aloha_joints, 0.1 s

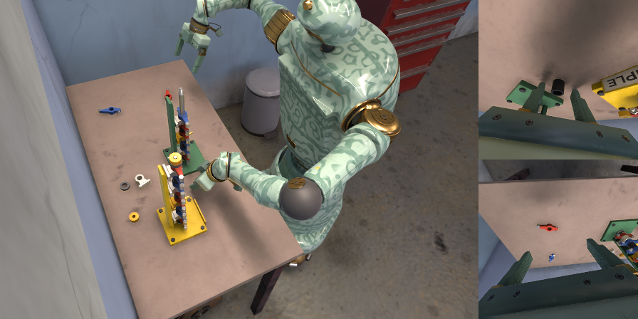R joints 143 109 -116 139 111 -98 50, 401 -402 179, 42 9 -90, -21 98 0, 106. L joints 110 23 -124 108 67 -37 54, 519 9 25, 27 -45 -85, 86 51 0, 50. Torso joints 193. Base. Camera 759 621 1018, -32 -51 -80, -90 44 8
[1.915, 0.410, -2.159, 1.881, 1.166, -0.644, 0.945, 0.46, 2.497, 1.898, -2.030, 2.421, 1.931, -1.702, 0.873, 0.97, 0.193, 0.000, 0.000, 0.000]

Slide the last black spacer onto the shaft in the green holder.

[1.784, 0.515, -2.073, 1.918, 0.898, -0.610, 1.019, 0.46, 2.497, 1.898, -2.029, 2.421, 1.930, -1.702, 0.874, 0.97, 0.193, 0.000, 0.000, 0.000]
